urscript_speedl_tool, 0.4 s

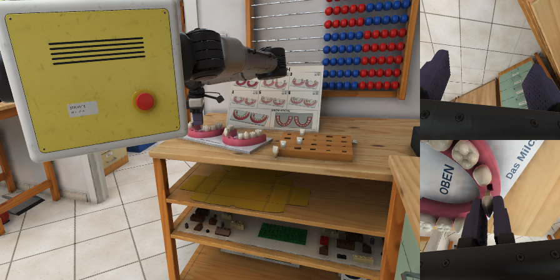R -71 332 1226, 0 100 0, -7 0 -100, 12. L -403 55 1046, 0 100 0, 93 0 36, 94. Base. Camera 1196, -2 32 95, 100 6 0

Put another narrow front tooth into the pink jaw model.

speedl(in_tool([0.000, 0.002, 0.050, 0.00, 0.00, 0.00]), a=5) # right
rq_move(236) # right
speedl(in_tool([0.000, 0.000, 0.000, 0.00, 0.00, 0.00]), a=5) # left
rq_move(0) # left
set_base([0.000, 0.000, 0.000])
